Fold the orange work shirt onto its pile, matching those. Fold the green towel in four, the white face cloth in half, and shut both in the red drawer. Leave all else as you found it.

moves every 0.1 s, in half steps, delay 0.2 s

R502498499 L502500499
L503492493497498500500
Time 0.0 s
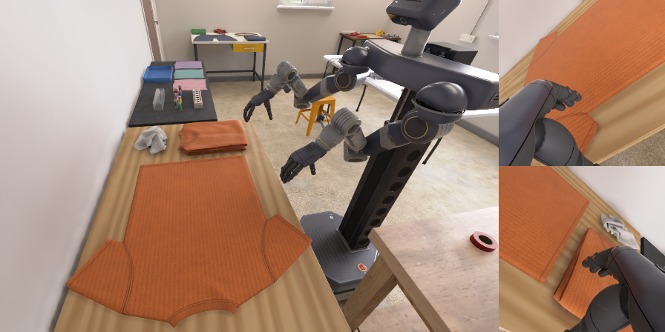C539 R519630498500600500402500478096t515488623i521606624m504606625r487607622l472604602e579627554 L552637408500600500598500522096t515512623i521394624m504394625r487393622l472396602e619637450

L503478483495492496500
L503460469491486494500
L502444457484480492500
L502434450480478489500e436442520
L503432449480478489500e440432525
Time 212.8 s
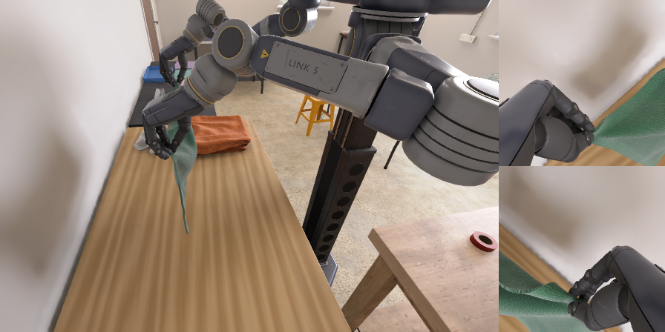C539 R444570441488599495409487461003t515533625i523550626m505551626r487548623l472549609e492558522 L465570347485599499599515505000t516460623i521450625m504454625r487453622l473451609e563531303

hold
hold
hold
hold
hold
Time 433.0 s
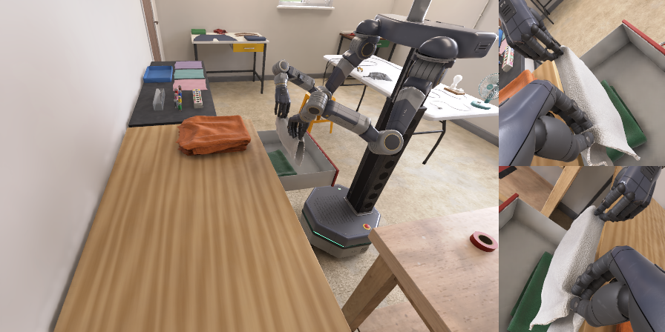C539 R553643536500600500514500401001t515539624i521557626m503555626r488548622l472550610e610629573 L565643484500600500523500403002t515462624i520446626m504445625r488452622l472450609e636619438

R504534527 L503534525
R506536523 L505538518
R507536517 L506538515
R508538514 L508540514
R506540513 L508540511e512510506
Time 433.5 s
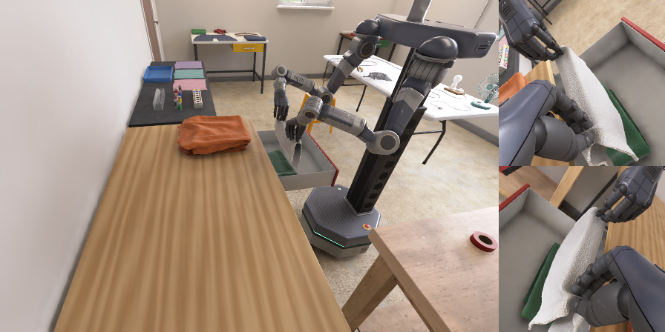C539 R553652544500600500515500401001t515539624i521557626m503555626r488548622l472550610e615631576 L565652491500600500522500402002t515462624i520446626m504445625r488452622l472450609e637622442

R508540511 L510540510e511510505
R509540509 L507540507e513510508
R509542506 L511542505e514512510
R510542503 L510540503
R512540504 L513540501
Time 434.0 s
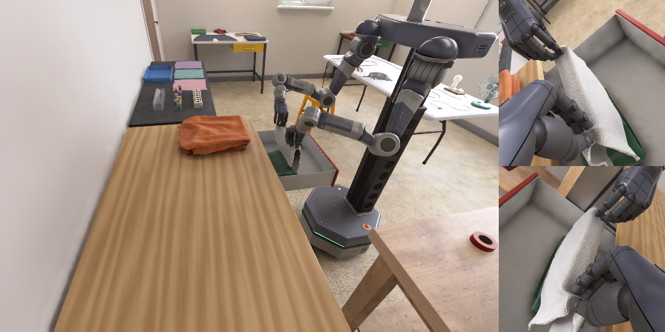C539 R555662546500600500515500401001t515539624i521557626m503555626r488548622l472550610e619633577 L567662493500600500522500402002t515462624i520446626m504445625r488452622l472450609e640625444

R515536504 L516538501
R523530506500500500500 L525532504502500499500
R533526509 L532526507
R539522510500500497500 L536522509500500497500
R536522509 L537520508
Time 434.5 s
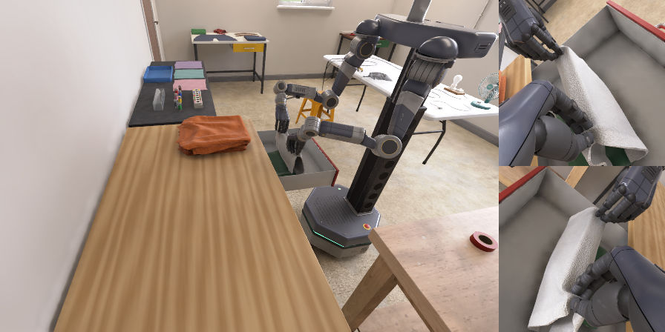C539 R559673547501600500515500401001t515539624i521557626m503555626r488548622l472550610e627636577 L571674495501600500522500402001t515462624i520446626m504445625r488452622l472450609e648630447

R529520506 L532518507
R523516506500500497500 L522516504500500497500
R515510504 L514512502
R510508503502500499500 L510508500
L507504500
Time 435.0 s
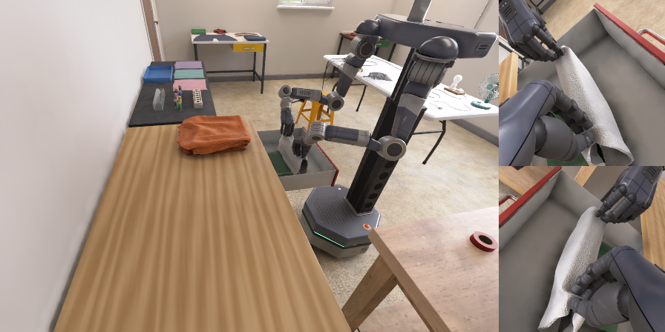C539 R567679549503600500515500401001t515539624i521557626m503555626r488548622l472550610e633638578 L579679496503600501522500402001t515462624i520446626m504445625r488452622l472450609e654633450

hold
hold
hold
hold
hold
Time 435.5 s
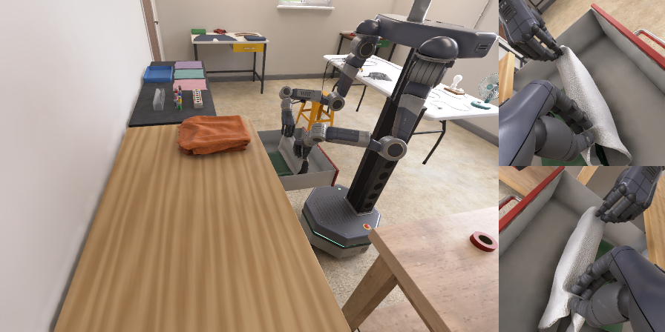C539 R568680549503600501515500401001t515539624i521557626m503555626r488548622l472550610e633638578 L580680497503600501522500402001t515462624i520446626m504445625r488452622l472450609e655633451

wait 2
R508500501 L508500501499500498500
R517504503500500497500 L515504504
R526510506 L525510504500500497500
R530514508500500497500 L532514507
R533518509500500497500 L535518507500500497500
R530522508500500497500 L532520507500500497500
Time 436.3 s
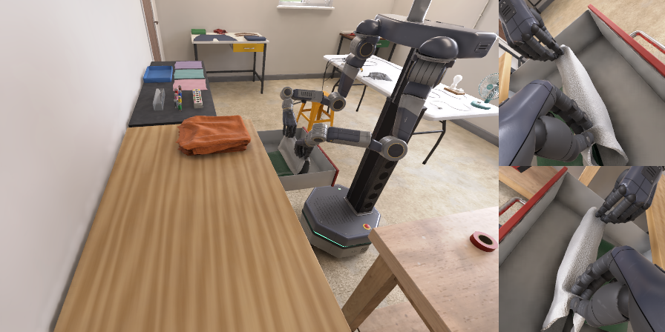C539 R572681550505600501515500401001t515539624i521557626m503555626r488548622l472550610e637639578 L584681497505600501522500402001t515462624i520446626m504445625r488452622l472450609e659635453

R530524508502500496500 L529524506500500497500
R527526508 L528526505500500497500
R526526506500500497500 L527528503499500496500
R526528506500500497500 L526528506e517504510
R526528506 L525528504500500497500e519504513
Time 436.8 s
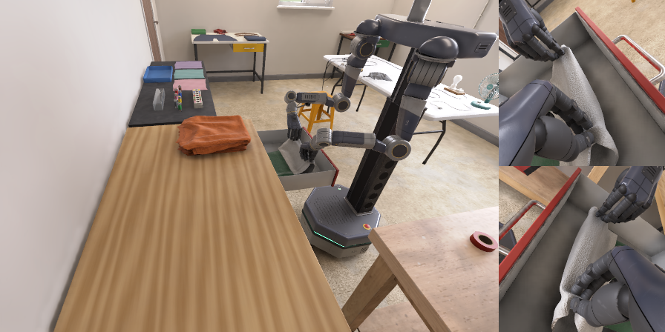C539 R579687552507600502515500401001t515539624i521557626m503555626r488548622l472550610e643639578 L591687499507600502522500402001t515462624i520446626m504445625r488452622l472450609e665637458

R525528507502500499500 L525528504
R523530506500500497500 L523530506
R521532505 L522532504499500498500
R521532505 L520532503
R518530505 L520530503
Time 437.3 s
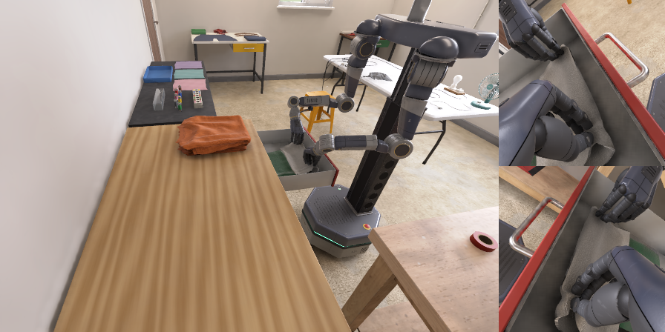C539 R586696553510599502515500401001t515539624i521557626m503555626r488548622l472550610e649640578 L598696501509600502522500402001t515462624i520446626m504445625r488452622l472450609e671639465

R517526503 L517526503
R512522504 L511522502500500500500
R510516503 L508516501
R504510502 L506510501
hold
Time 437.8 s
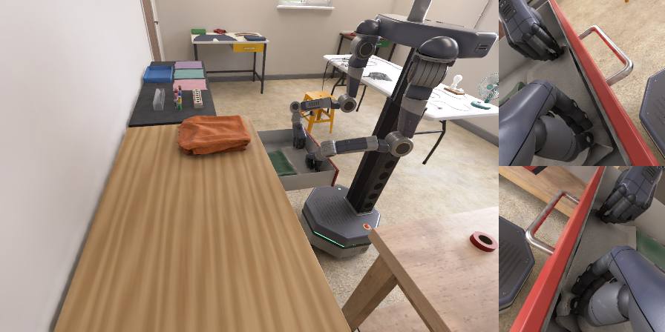C539 R590704554510599502515500401001t515539624i521557626m503555626r488548622l472550610e652640578 L602704502510599502522500402001t515462624i520446626m504445625r488452622l472450609e674639469

L502500499
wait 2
R501500502t502518493i499488495m501494497r500502500l500502500 L503500498t502481493i500512495m500504498r499498500l500498500
R501502504t501506497i500497498m501501499r499508500l499505500 L502502496t501494497i500502498m500497499r499492500l499492501
R500500507t500491500i500508499m501510499r500516500l499516500 L503500493t500508500i501488500m500490500r499479502l500483501
R500498507t500486500i500511499m501512499r500520501l500516500 L503500493t500514500i500485500m500489500r500484501l501482500
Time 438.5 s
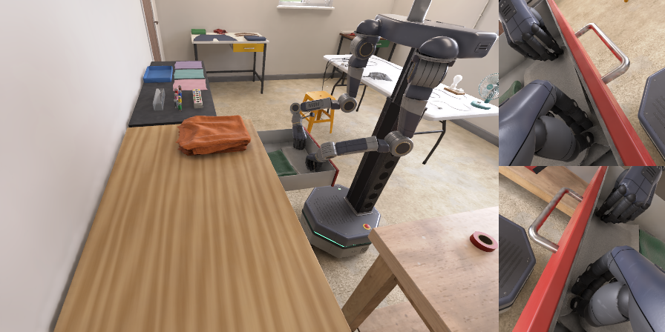C539 R590705555510599502515500401002t515539624i521557626m503555626r488549622l472551609e651640578 L602705501510599502522500402002t515461624i521445626m504444625r488451622l472449609e674639469

R500498507t500484501i500511500m500512500r501512500 L503498493t500515501i500487499m500490500r501492499
R499500506t500491500i500506500m500506500r500506500l501507500 L503498493t500508500i500495499m500495500r501495498l501494499
R499500506t500497500m500501500l501504500 L504500495t500502500
R499498506i500499500 L504500495i500501500r500497500
R501498504t500501500 L504498495m500501500
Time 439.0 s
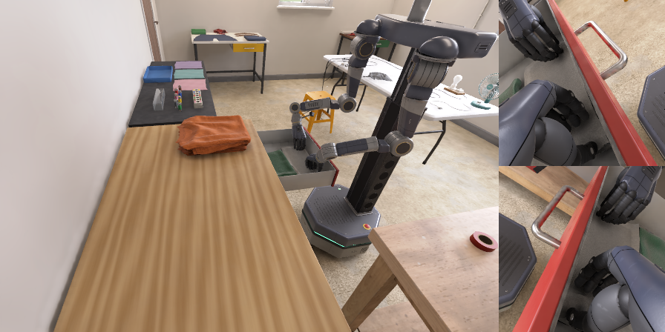C539 R590705557510599502515500401030t515525624i521569625m504569625r488568622l472569610e651640578 L603705500510599502522500402029t515475624i521431625m504431625r488433621l473430609e674640470

R502498503 L502498496
R501494502 L502494499
R500488500 L502486499
R500476500 L502476499
R502466499 L500468500
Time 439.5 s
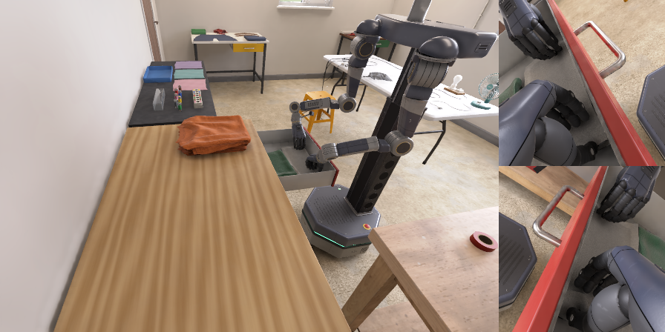C539 R590704557510599502515500401028t515525624i521568625m504568625r487569622l473570610e651640578 L603704499510599502522500402028t515475624i521431625m504432625r488431621l473429609e675640470

R500456500 L498456501
R499446498 L500446500
R497438500 L500438500
R497434500501500502500 L497434500500500503500
R497432500500500503500 L497432500
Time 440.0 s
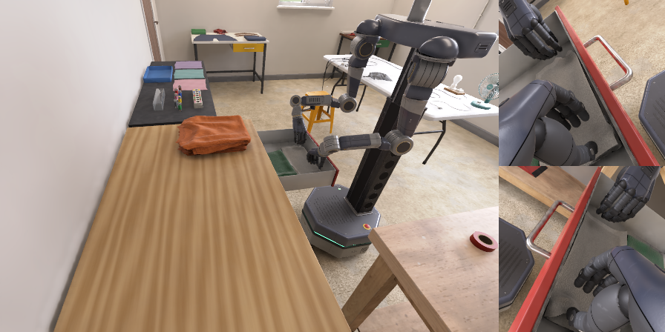C539 R589693557510600502515500401028t515525624i521568625m504568625r487569622l473570610e651640578 L602693499510600502522500402028t515475624i521431625m504432625r488431621l473429609e675640472

R499434498498500504500 L499432498501500504500
R500442500499500506500 L499440498499500506500
R500452500499500506500 L500452500499500506500
R500464500 L503466500
R500476500500500503500 L503478500500500503500
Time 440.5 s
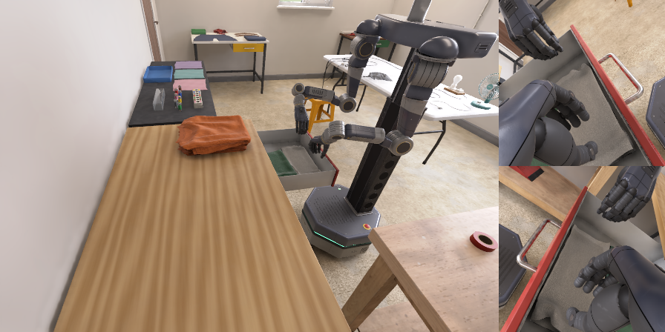C539 R588676557506600501515501401028t515525624i521568625m504568625r487569622l473570610e651640578 L601675498506600501522500402028t515475624i521431625m504432625r488431621l473429609e675640471

L500490500
hold
hold
hold
hold
hold
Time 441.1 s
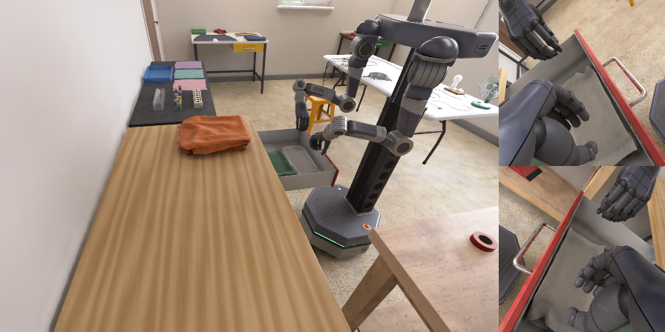C539 R588672557504600501515500401028t515525624i521568625m504568625r487569622l473570610e650640578 L601672498504600501522500402028t515475624i521431625m504432625r488431621l473429609e675640471

L502500499
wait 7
Re500500510
hold
R501498502
hold
R503498500500502500500t500504500i500495500m500496500r500494500l500495500e501500509 L502498499t500507500i500493500m500492500r500492500l500493500
